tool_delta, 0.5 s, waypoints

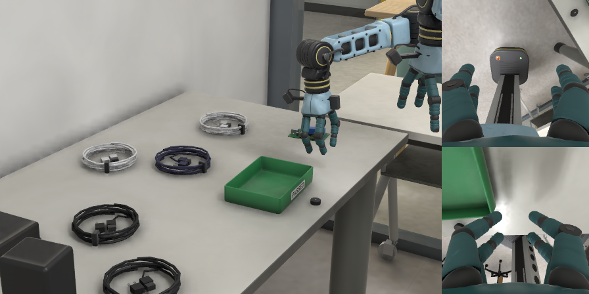R 245 661 1639, 11 99 -6, 53 -1 85, 37, tips 19 -26 131, 19 27 131, -19 27 131, -19 -27 131. L 389 460 1302, 0 100 0, -23 0 97, 112, tips 19 66 131, 19 -66 131, -19 -66 131, -19 66 131. Camera 743, 0 38 93, 100 -1 0

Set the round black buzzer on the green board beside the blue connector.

R426351539504491515500t500500500i500500500m500500500r500500500 L500500500500500500500
